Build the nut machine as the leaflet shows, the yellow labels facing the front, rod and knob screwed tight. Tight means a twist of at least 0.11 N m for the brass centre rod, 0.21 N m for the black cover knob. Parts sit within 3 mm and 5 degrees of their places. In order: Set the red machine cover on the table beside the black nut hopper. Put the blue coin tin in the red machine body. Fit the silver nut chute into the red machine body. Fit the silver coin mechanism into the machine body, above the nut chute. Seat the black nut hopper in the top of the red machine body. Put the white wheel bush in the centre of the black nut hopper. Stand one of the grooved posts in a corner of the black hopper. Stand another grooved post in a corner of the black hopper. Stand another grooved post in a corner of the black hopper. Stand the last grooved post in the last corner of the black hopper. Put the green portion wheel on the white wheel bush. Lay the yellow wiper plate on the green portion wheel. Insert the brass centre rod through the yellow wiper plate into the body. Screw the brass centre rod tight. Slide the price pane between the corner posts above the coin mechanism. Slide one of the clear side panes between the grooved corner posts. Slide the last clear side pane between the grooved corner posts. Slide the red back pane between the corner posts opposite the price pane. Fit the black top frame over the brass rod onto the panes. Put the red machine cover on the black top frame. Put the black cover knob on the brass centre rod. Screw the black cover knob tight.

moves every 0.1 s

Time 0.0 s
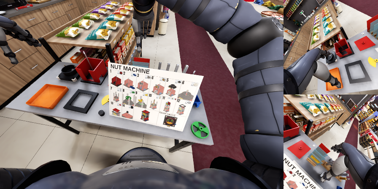C554 R492546358500600500498500600096t515488623i521606624m504606625r487607622l472604602e567525317 L389543335500600500502500400096t515512623i521394624m504394625r487393622l472396602e359545257 E499553

hold
R500499500 L500499500
R500495500e500495500 L500495500e500495500
R500490500e500490500 L500490500e500490500
R501486499e500486500 L500485499e500485499
R501482499e500483500 L500482499e500483501
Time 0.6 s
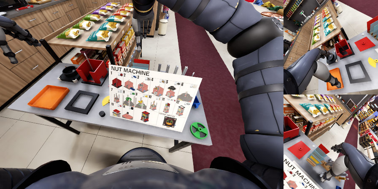C554 R492545357500600500498500600096t515488623i521606624m504606625r487607622l472604602e567525317 L389542335500600500502500400096t515512623i521394624m504394625r487393622l472396602e359545257 E499553

R500477500e500479500 L500478500e501480502
R500474500e499476499 L501474500e501477503
R500478500e500479499 L500477500e500480502
R500481500e500482500 L500481500e500483501
R500481500e500481500 L500482500e500481500
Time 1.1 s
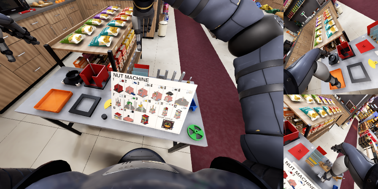C554 R492544358500600500498500600096t515488623i521606624m504606625r487607622l472604602e566524317 L389541335500600500502500400096t515512623i521394624m504394625r487393622l472396602e359545258 E499553

R500482500e500481500 L501482500e500481499
R500483500e501482500 L501482500e500482499
R501481500e500481500 L500481500e500481500
R501480500e500481500 L500480500e500481500
R500481500e500481500 L500481500e500481500
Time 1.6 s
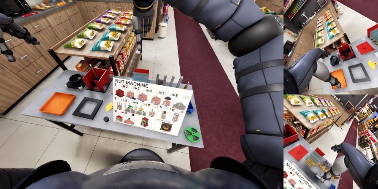C554 R492544358500600500498500600096t515488623i521606624m504606625r487607622l472604602e567524317 L389541335500600500502500400096t515512623i521394624m504394625r487393622l472396602e359545258 E499553

R500482500e500482500 L500482500e500481499
R500481499e500482500 L500482499e500482500
R500481499e500482500 L500481499e500482500
R500482500e500482500 L501481500e500482501
R500482500e500482500 L501482500e500482501
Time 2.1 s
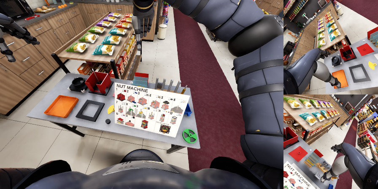C554 R492543358500600500498500600096t515488623i521606624m504606625r487607622l472604602e566524317 L389540335500600500502500400096t515512623i521394624m504394625r487393622l472396602e359545258 E499553

R500482500e500482500 L500482500e500482500
R500482500e500482500 L500482500e500482499
R500483500e500482500 L500483500e500482499
R500482500e500482500 L500482500e500482500
R501483500e501483500 L500483499e500482499
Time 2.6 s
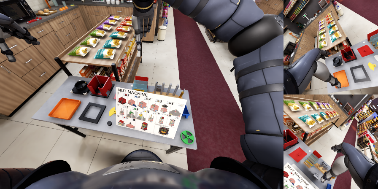C554 R492544358500600500498500600096t515488623i521606624m504606625r487607622l472604602e566524317 L389541335500600500502500400096t515512623i521394624m504394625r487393622l472396602e359545258 E499553

R501483500e501483500 L500483500e500483499
R500482500e500482500 L501481500e500482501
R500481499e500482500 L501481500e500482500
R500482499e500482500 L500482500e500482500
R500483500e500483500 L500483499e500483499
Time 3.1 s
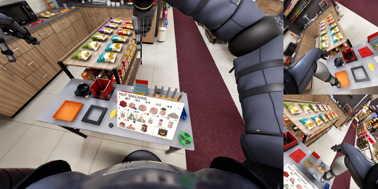C554 R492544357500600500498500600096t515488623i521606624m504606625r487607622l472604602e567524317 L389541335500600500502500400096t515512623i521394624m504394625r487393622l472396602e359545258 E499553

R500484500e500484500 L500484500e500483499
R500487500e501486501 L500487500e499485497
R501492500e502489501 L500491500e499488496
hold
hold
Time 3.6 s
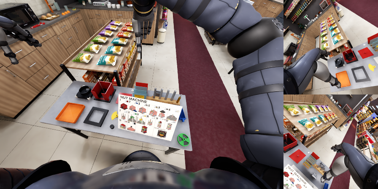C554 R492546358500600500498500600096t515488623i521606624m504606625r487607622l472604602e567526317 L389543335500600500502500400096t515512623i521394624m504394625r487393622l472396602e359545257 E499553

R500499500
hold
hold
hold
hold
R500500500500501502500
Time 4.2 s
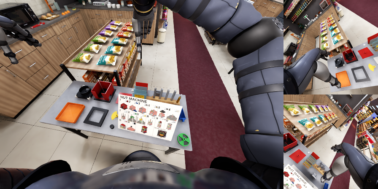C554 R492545358500600500498500600096t515488623i521606624m504606625r487607622l472604602e567525317 L389543335500600500502500400096t515512623i521394624m504394625r487393622l472396602e359545257 E499553

R500500500499502504500
R500500500499503506500
R500500500498504507500
R500500500498505509500
R500500500497506511500
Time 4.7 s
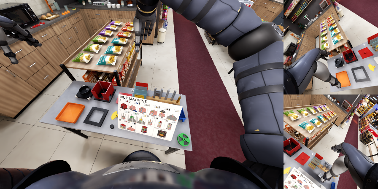C554 R491546357486599497505503600096t515488623i521606624m504606625r487607622l472604602e569528317 L389543335500600500502500400096t515512623i521394624m504394625r487393622l472396602e359545257 E499553

R500500500497506513500
R501499501496508515500
R502498501495509517500e512517500
R503498501495510518500
R504497502494512519500
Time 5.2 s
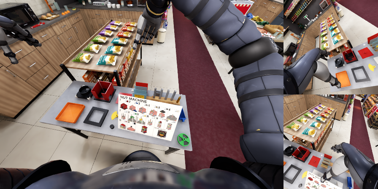C554 R491545358456589494519516597096t515488623i521606624m504606625r487607622l472604602e575536317 L389543335500600500502500400096t515512623i521394624m504394625r487393622l472396602e359545257 E499553

R506495503493513521500
R508494503492514522500e515522497
R511494503490515523500
R514493504490517525500
R517492505489518526500
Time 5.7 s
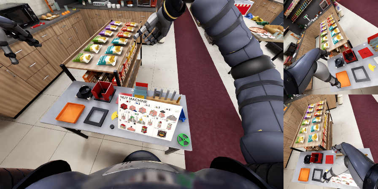C554 R494541360424564498532540586096t515488623i521606624m504606625r487607622l472604602e584547315 L389543335500600500502500400096t515512623i521394624m504394625r487393622l472396602e359545256 E499553

R520490505488518526500
R523490505487519527500e519523489
R527490505486520528500e519526487
R531490505485520528500
R534490505485520529500
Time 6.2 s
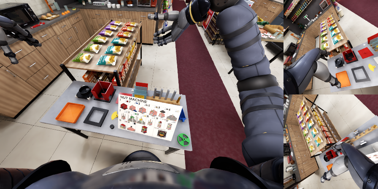C554 R509533364404516524527579555096t515488623i521606624m504606625r487607622l472604602e595559308 L389543335500600500502500400096t515512623i521394624m504394625r487393622l472396602e359545257 E499553

R538491503484521529500
R541491501483521530500
R542491500483520530500e520521477
R543492497483519530500
R544492495483519531500
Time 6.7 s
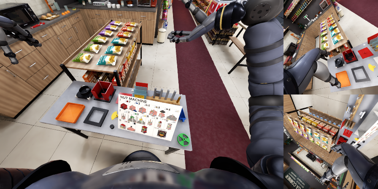C554 R533527365423478560489597521096t515488623i521606624m504606625r487607622l472604602e607570295 L389543335500600500502500400096t515512623i521394624m504394625r487393622l472396602e359545257 E499553

R544493491483519531500
R543493486484517532500
R540492480484514533500e523507463
R532493474484510534500e523504459
R520493469486504531500e521502458
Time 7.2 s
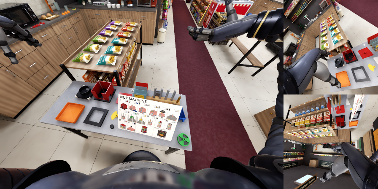C554 R555522356461466585436577501096t515488623i521606624m504606625r487607622l472604602e620575276 L389543335500600500502500400096t515512623i521394624m504394625r487393622l472396602e359545257 E499553

R505494467489497527500e519498459
R492494466493491522500e516496463
R484493467497487519500e512495468
R483491471500486518500e509494472
R487489477501488518500e507494476
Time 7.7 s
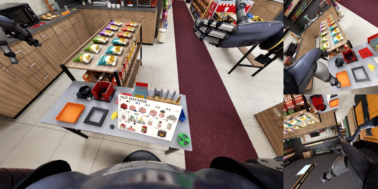C554 R550518338460459582413545480096t515488623i521606624m504606625r487607622l472604602e628573256 L389543335500600500502500400096t515512623i521394624m504394625r487393622l472396602e359545257 E499553

R493488483500491519500e505495481
R500486489498495521500e504496483
R507486495496498522500e503497485
R514487501493500523500e502498487
R520490507490501524500e502499488
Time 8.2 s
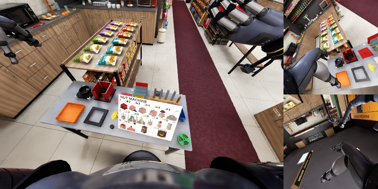C554 R554510335474452584404504473096t515488623i521606624m504606625r487607622l472604602e631570247 L389543335500600500502500400096t515512623i521394624m504394625r487393622l472396602e359545257 E499553

R525493511487503525500e501500489
R529496514485504525500e500502491
R531501515484505524500e500502490
R533506516483505523500e500502490
R532511515482505522500
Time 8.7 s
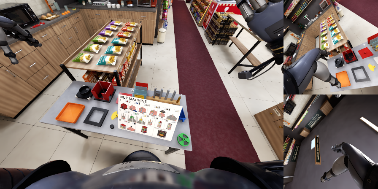C554 R571512344499474597412455487096t515488623i521606624m504606625r487607622l472604602e631569241 L389543335500600500502500400096t515512623i521394624m504394625r487393622l472396602e359545257 E499553

R530515514481505521500
R528520513480505520500e500501490
R526523511480505519500e499503492
R522526509480504517500e499502492
R519528507480503516500e500499491
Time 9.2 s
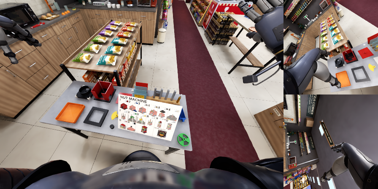C554 R586525351510514599433428517096t515488623i521606624m504606625r487607622l472604602e631570236 L389543335500600500502500400096t515512623i521394624m504394625r487393622l472396602e359545257 E499553

R516529504480502515500e500499491
R513529501481501513500e499500492
R509528499481501512500e500499492
R506527497482500512500
R503526495483499511500
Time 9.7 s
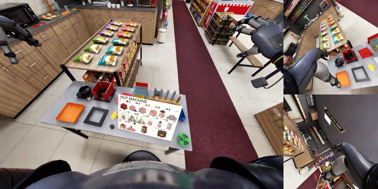C554 R591543350503549587452424544096t515488623i521606624m504606625r487607622l472604602e631569231 L389543335500600500502500400096t515512623i521394624m504394625r487393622l472396602e359545257 E499553

R501524493484499510500
R500522492485498509500
R499520491486497508500e500495494
R498518491486497507500e501493494
R496515491488497507500e501494495
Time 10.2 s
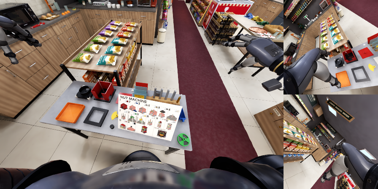C554 R590555345490571570461432562096t515488623i521606624m504606625r487607622l472604602e631568228 L389543335500600500502500400096t515512623i521394624m504394625r487393622l472396602e359545257 E499553

R495512491489497507500
R495512491490497506500
R496510491492497505500e499498497
R496508491493497504500e500497495
R496506492494498504500e500497497
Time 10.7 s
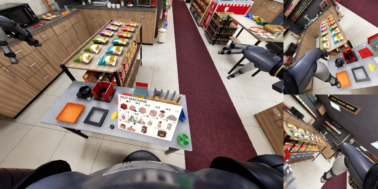C554 R587561339479579557464439571096t515488623i521606624m504606625r487607622l472604602e631567226 L389543335500600500502500400096t515512623i521394624m504394625r487393622l472396602e359545257 E499553

R497505494494498503500
R498504495496498502500
R498503497497499502500
R498502498498499501500
hold
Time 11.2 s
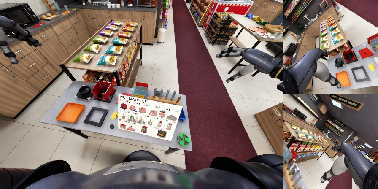C554 R586562337475582552464443573096t515488623i521606624m504606625r487607622l472604602e631566225 L389543335500600500502500400096t515512623i521394624m504394625r487393622l472396602e359545257 E499553

hold
hold
Re499505501
Re498512504
Re496519508
Re496520507
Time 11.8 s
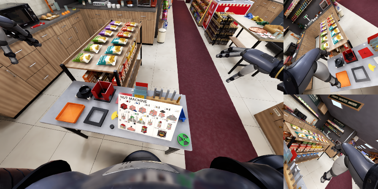C554 R586563337475582552463443573096t515488623i521606624m504606625r487607622l472604602e630571227 L389543335500600500502500400096t515512623i521394624m504394625r487393622l472396602e359545257 E499553

Re495519509
R500500499e494521510
Re492523512
Re491523514
Re490523515
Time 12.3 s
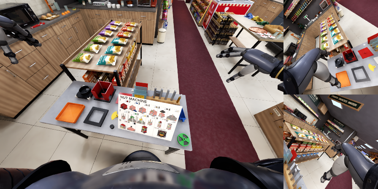C554 R586562337475582552463443573096t515488623i521606624m504606625r487607622l472604602e626583233 L389543335500600500502500400096t515512623i521394624m504394625r487393622l472396602e359545257 E499553

Re489523517
Re487524519
Re486523520
Re490515514
hold
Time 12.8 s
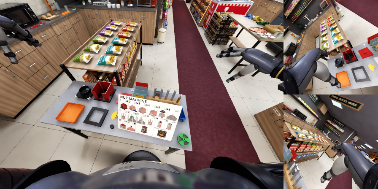C554 R586562337475582552464442573096t515488623i521606624m504606625r487607622l472604602e619594242 L389543335500600500502500400096t515512623i521394624m504394625r487393622l472396602e359545257 E499553

hold
hold
hold
Li501500500r500516501l500505502
Li502500500m501500500r500544493l502529507
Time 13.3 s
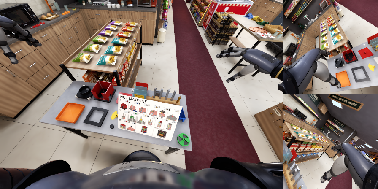C554 R586562337475582552463443573096t515488623i521606624m504606625r487607622l472604602e619595242 L389543335500600500502500400096t515512623i521394624m504394625r488397622l472397603e359545257 E499553

Li502500500m502500500r502562465l506558491
Lr503547448l507558463
Lr502518458l505531455
Lr501503482l501506468
Ll500500490
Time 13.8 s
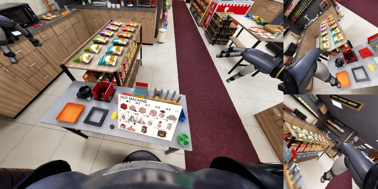C554 R586562337475582552463443573096t515488623i521606624m504606625r487607622l472604602e619595242 L389543335500600500502500400096t515512623i523394624m506394625r490459571l479461564e359545257 E499553

L500501500t500498501i501504501m500502500r500500496l500500495
L504507502t500489501i501514501m500511500
L509516506t500489501i500514501m500512500
L514526511t500487500i500511500m500512500r500500499
L518535514500501500500t500488500i500511500m500512500
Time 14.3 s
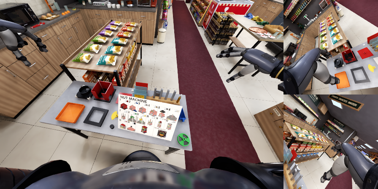C554 R586562337475582552463443573096t515488623i521606624m504606625r487607622l472604602e619595242 L392549337500600500502500400077t515500624i524410626m506406625r490459567l478461559e359547257 E499553

L522542517500502500500t500487500i500511500m500512500
L524546518500502500500t500486500i500511500m500512500
L525548519500502500500t500495500i500505500m500507500
L526549519501502500500t500497500i500504500m500505500
L526549519501502500500t500497500m500504500
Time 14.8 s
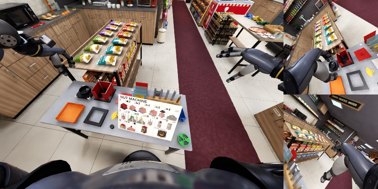C554 R586562337475582552463443573096t515488623i521606624m504606625r487607622l472604602e619595242 L405575347500600500499500400048t515486624i524423626m506421625r490460566l478461559e360553262 E499553

L525548519500502499500t500499500m500501500e507515516
L525548519500502499500t500489499i499506499m500506499r500500498l501500499e509515518
L525549519501503500500t500498500i500502500m500501500r500500499l501500500
L525549519501503500500i500499500
L525548519501502500500t500504500r500500501l500500501
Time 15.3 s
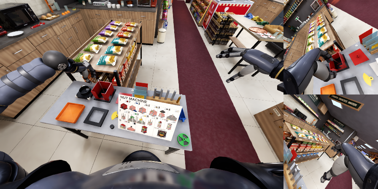C554 R586563337475582552463443573096t515488623i521606624m504606625r487607622l472604602e619595242 L419602358500600500494500400039t515480624i523426625m506425625r490460565l479461559e366564272 E499553

L525548519501502500500t500502500
L525549519500503500500
L525549519
L525548520501502500500e523522520
L525548520501503500500
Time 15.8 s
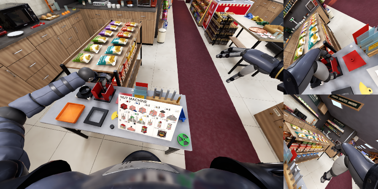C554 R586563337475582552463443573096t515488623i521606624m504606625r487607622l472604602e619595242 L433629368500600499489499401042t515482624i524424625m506425625r490460566l479461560e377577283 E499553

L525548519
L524549518501502501500
L524549519501502500500
L523549518
L521550517501501500500
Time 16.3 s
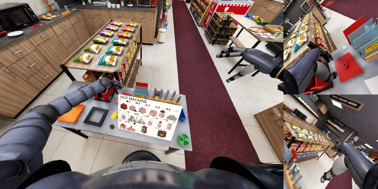C554 R586562337475582552463443573096t515488623i521606624m504606625r487607622l472604602e619595242 L447656379501600499485500401042t515482624i524424625m506425625r490460566l479461560e395590292 E499553

L514547512501501501500e532516510
L507543507
L501534503501500500500
L499525501
L498513501
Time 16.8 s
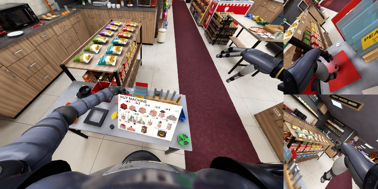C554 R586562337475582552463443573096t515488623i521606624m504606625r487607622l472604602e619595242 L451677382500600500484500401042t515482624i524424625m506425625r490460566l479461560e408598295 E499553

L499504500
hold
hold
L500506500
L500513499499500500500
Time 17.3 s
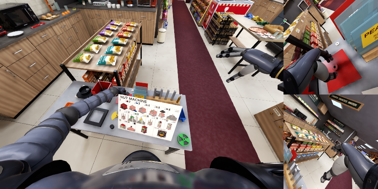C554 R586562337475582552463443573096t515488623i521606624m504606625r487607622l472604602e619595242 L451680382500600500484500401042t515482624i524424625m506425625r490460566l479461560e409599295 E499553

L500513499
L500509500
L500507500
L500505500
hold
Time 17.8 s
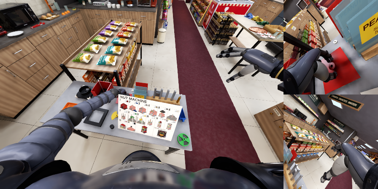C554 R586562337475582552463443573096t515488623i521606624m504606625r487607622l472604602e619595242 L451684382500600499484499401042t515482624i524424625m506425625r490460566l479461560e413600295 E499553

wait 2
Lt500495500i500505500m500505500
hold
Lt500495500i500505500m501505500
Lt500496500i500505500m501505500
Lt500497500i500505500m500505500
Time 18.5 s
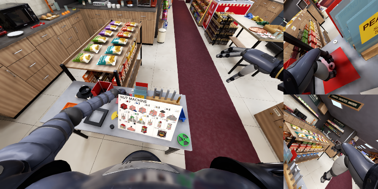C554 R586562337475582552463443573096t515488623i521606624m504606625r487607622l472604602e619595242 L451684382500600499484499401030t515476624i524431626m507431625r490460566l479461560e413600295 E499553

Lt500497500i500505500m500505500
Lt500496500i500505500m500505500
Li500505500m500505500
Lt500501500i500506500m500501500
Lt500495499i500503499m500503499r500500499l500500499
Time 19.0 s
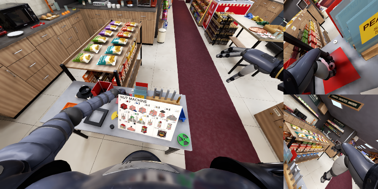C554 R586562337475582552463443573096t515488623i521606624m504606625r487607622l472604602e619595242 L451684382500600499484499401022t515474625i524437626m507436626r490460566l479461560e413600295 E499553

Lt501487497i499505498m499505497r500500497l500500498
Lt501483496i499505498m499506497l501500497
Lt501488497i499504498m500504498r500500497
Lt501488497i499506498m500506498r500500497l501499497
Lr500500497
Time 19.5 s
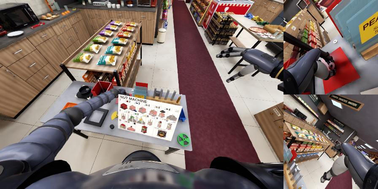C554 R586562337475582552463443573096t515488623i521606624m504606625r487607622l472604602e619595242 L451684382500600499484499401020t516472624i524437625m506437625r490460562l479461556e413600295 E499553

Lr500500497l500500498
Lr500500497l500500498
L500494500
L500484500r500499497l500499498
L500472500t500487497i499507498
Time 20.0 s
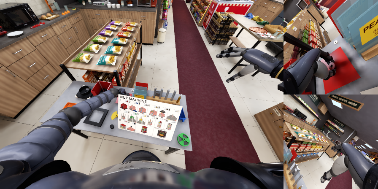C554 R586563337475582552463443573096t515488623i521606624m504606625r487607622l472604602e619595242 L451681382500600499484499401020t516472624i524437625m506437625r490460558l479460553e411599294 E499553

L500462500t501485496i499508498m500507497
L500455500t501483495i499509498m500508497r499499499l500499499e478482502
L500453500m500509497e479480504
L500453500r500499499l500499499
L500452500r500498499
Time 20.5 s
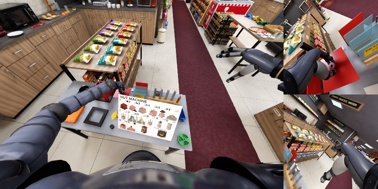C554 R586562337475582552463443573096t515488623i521606624m504606625r487607622l472604602e619595242 L451658382500600500484500401019t515472624i524438626m507437626r490458556l478459551e400591295 E499553

L500451500
L500451500
L500451500
L500452500e491478506
L501452500
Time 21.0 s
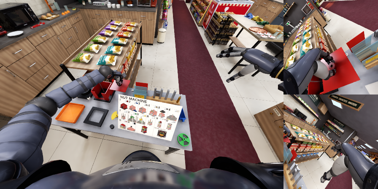C554 R586562337475582552463443573096t515488623i521606624m504606625r487607622l472604602e619595242 L451632382500600500484500401019t515472624i524438626m507437626r490457556l478458551e394581297 E499553

L500452500
L500452500
L500452500
L500451500
L500451499e499477507
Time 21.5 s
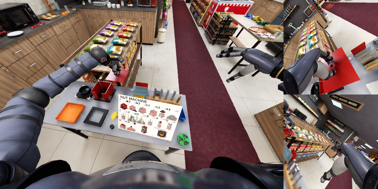C554 R586562337475582552463443573096t515488623i521606624m504606625r487607622l472604602e619595242 L451606382500600500484500401019t515472624i524438626m507437626r490457556l478458551e392570300 E499553

L500453499t503483495i498509497e500476507
L500457500
L500464500
L500473500
L500483500
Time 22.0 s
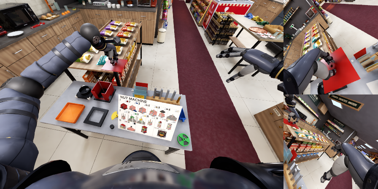C554 R586563337475582552463443573096t515488623i521606624m504606625r487607622l472604602e619595242 L451585382500600499484499401019t516472624i524438626m507437626r490457556l478458551e392561304 E499553

L500492500
hold
hold
B500500502
B500500509
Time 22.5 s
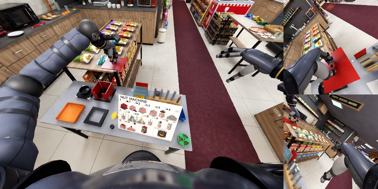C554 R586563337475582552463443573096t515488623i521606624m504606625r487607622l472604602e619595242 L451583382500600499484499401019t516472624i524438626m507437626r490457556l478458551e393560304 E499553

B500500519
B500500529
R498499501 B500500538
L497499499 B500500547
B500500554
